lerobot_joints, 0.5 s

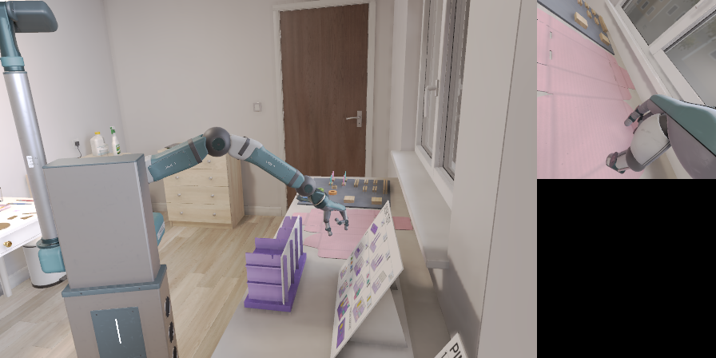R joints 80 62 66 9 -11, 194 -739 73, -10 -13 -99, 32 -94 9, 36, tips 15 11 124, 15 82 126, 7 43 74. Torso joints 649. Base. Camera -1103 -396 669, 96 -6 -28, -8 -100 -5
{"j1.pos": 80.3, "j2.pos": 61.8, "j3.pos": 66.3, "j4.pos": 8.9, "j5.pos": -11.3, "grip.pos": 38, "thumb_x.pos": 15.3, "thumb_y.pos": 11.1, "thumb_z.pos": 124.5, "index_x.pos": 15.3, "index_y.pos": 81.8, "index_z.pos": 125.6, "middle_x.pos": 6.6, "middle_y.pos": 43.3, "middle_z.pos": 74.3, "t1.pos": 648.6, "forward.pos": 0.0, "left.pos": 0.0, "turn_left.pos": 0.0}

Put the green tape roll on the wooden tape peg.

{"j1.pos": 80.3, "j2.pos": 61.9, "j3.pos": 66.3, "j4.pos": 9.0, "j5.pos": -11.3, "grip.pos": 38, "thumb_x.pos": 15.4, "thumb_y.pos": 10.9, "thumb_z.pos": 124.4, "index_x.pos": 15.3, "index_y.pos": 81.9, "index_z.pos": 125.6, "middle_x.pos": 6.6, "middle_y.pos": 43.3, "middle_z.pos": 73.9, "t1.pos": 648.6, "forward.pos": 78.2, "left.pos": -0.5, "turn_left.pos": -0.7}
